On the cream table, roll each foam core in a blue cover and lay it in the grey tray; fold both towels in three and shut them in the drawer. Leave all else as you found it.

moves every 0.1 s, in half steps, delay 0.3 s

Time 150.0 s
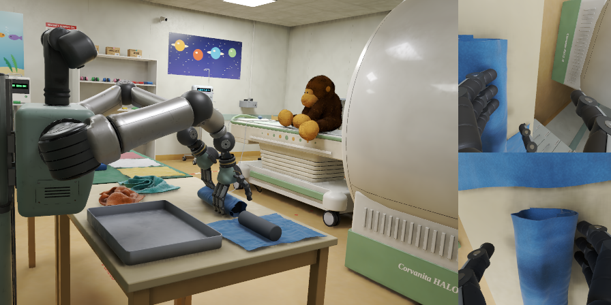C509 R507601602522597514418526450112t500434645i523564647m500564647r477564647e471514522 L495583636561570537559428537100t500559645i523442647m500442646r477442647e393507649

R497500496t500507500i500495500m500495500r500495500
R497500494t500510500i500492500m500492500r500492500
Rt500510500i500490500m500490500r500490500
R497498496t500508500i500489500m500489500r500489500
Rt500506500i500489500m500489500r500489500
Rt500505500i500488500m500488500r500488500 Lr500495499
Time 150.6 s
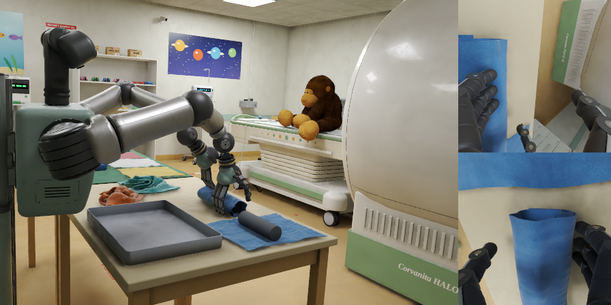C509 R507601601522597514418526450102t500440645i523559647m500560647r477560647e471514522 L495583636561570537559428536100t500559645i523442647m500442646r477442647e393507649

Rt500506500i500488500m500488500r500488500
Rt500507500i500488500m500488500r500488500
Rt500508500i500488500m500488500r500488500
Rt500509500i500495500m500495500r500495500
Rt500509500i500495500m500495500r500495500
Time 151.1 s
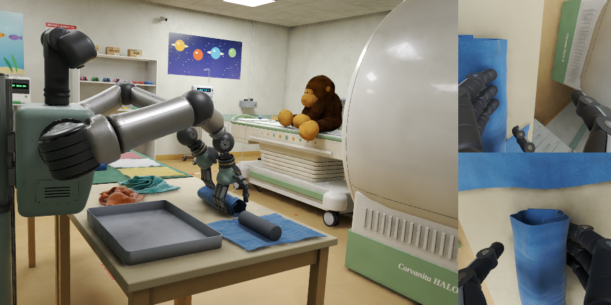C509 R507601601522597514418526450077t500449645i523543647m500543647r477543647e472514521 L495583636561570537559428536100t500559645i523442647m500442646r477442647e393507649

Rt500510500i500496500m500496500r500496500 Lm500499500
Rt500511500
Rt500502500
Rt500505499i500495499m500494499r500495499
Rt500508498i500493499m500492499r500492499 Lr500495498
